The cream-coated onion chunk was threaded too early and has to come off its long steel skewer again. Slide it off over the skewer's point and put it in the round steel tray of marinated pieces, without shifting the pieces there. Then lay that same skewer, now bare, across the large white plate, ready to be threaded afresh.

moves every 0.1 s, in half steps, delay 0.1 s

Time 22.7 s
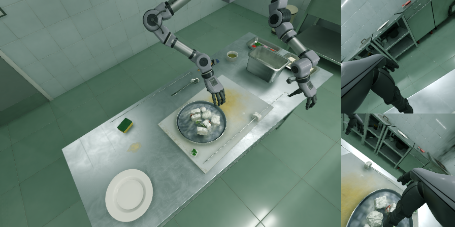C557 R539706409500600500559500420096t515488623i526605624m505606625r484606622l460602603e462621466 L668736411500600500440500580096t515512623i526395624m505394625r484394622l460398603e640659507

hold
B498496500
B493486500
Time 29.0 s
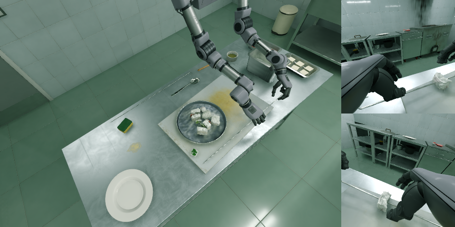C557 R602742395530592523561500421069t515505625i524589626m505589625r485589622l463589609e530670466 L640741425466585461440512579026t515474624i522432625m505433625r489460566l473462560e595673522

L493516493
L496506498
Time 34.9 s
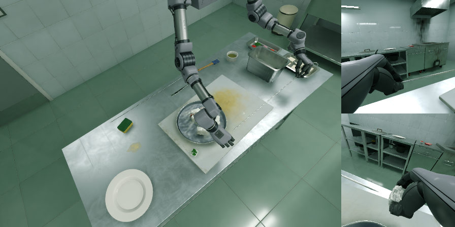C557 R550731355531592524561500421042t515518624i523574626m505574625r487568622l467569609e499663436 L678726453469576443444534575000t515461625i521450626m505452624r488457556l472459551e623672550

Li500504498
hold
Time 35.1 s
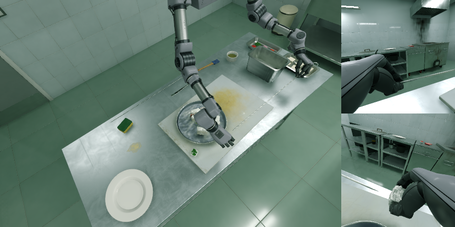C557 R550731355531592524561500421042t515518624i523574626m505574625r487568622l467569609e499663436 L678726453469576443444534575000t515460624i521450626m505452624r488457556l472459551e623672550

R502502499
hold
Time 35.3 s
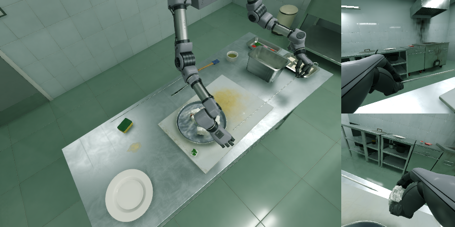C557 R550731355531592524561500421042t515518624i523574626m505574625r487568622l467569609e499663436 L678726453469576443444534575000t515461624i521450625m505452624r488457556l472459551e623672550

hold
hold
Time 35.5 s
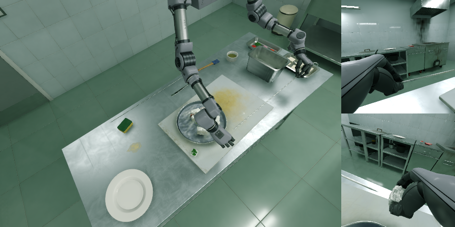C557 R550732355531592524561500421042t515518624i523574626m505574625r487568622l467569609e499662436 L678726453469576443444534575000t515461624i521450625m505453624r488457556l472459551e623672550

R492500506
R480500514 L500498500498500501500
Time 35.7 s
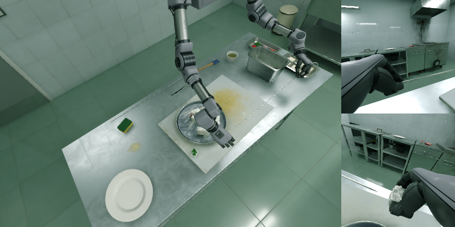C557 R550732355531592524561500421042t515518624i523574626m505574625r487568622l467569609e499662436 L678726453469576443444534575000t515461624i521450625m505453624r488457556l472459551e623672550

R461502527
R444502539498500501500
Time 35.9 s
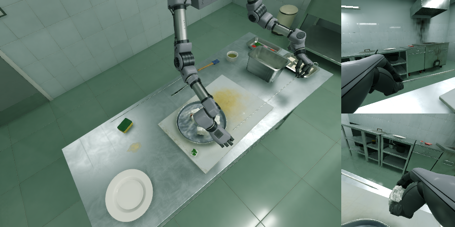C557 R548732356531592524561500421042t515518624i523574626m505574625r487568622l467569609e497664437 L678726453469576443444534575000t515461624i521450625m505453624r488457556l472459551e623672550

R431502551
R421502558500502500500
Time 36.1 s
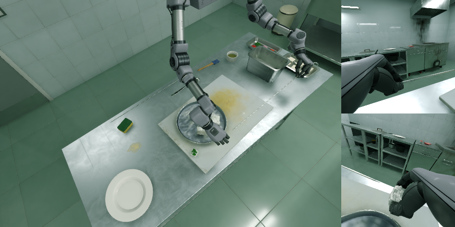C557 R542732360530592523561500421042t515518624i523574626m505574625r487568622l467569609e489667442 L678726453469576442444534575000t515461624i521450625m505453624r488457556l472459551e623672550

R416502558
R415502560
